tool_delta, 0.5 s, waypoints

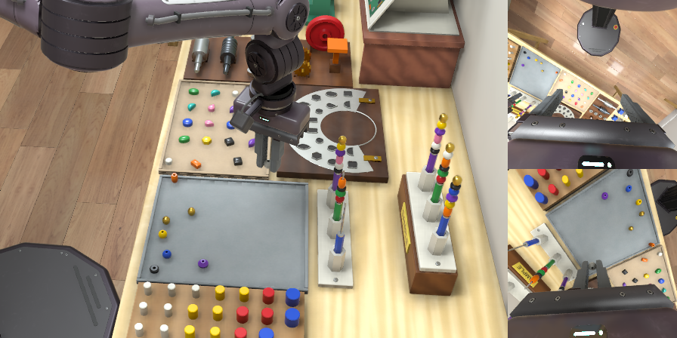R 40 777 832, -1 100 0, -89 -1 45, 14. L -278 509 1105, 0 100 0, -42 0 91, 110. Base. Camera 922, 1 69 72, 100 -2 0

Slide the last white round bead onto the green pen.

R479399456501500501496 L500500500 B500500500
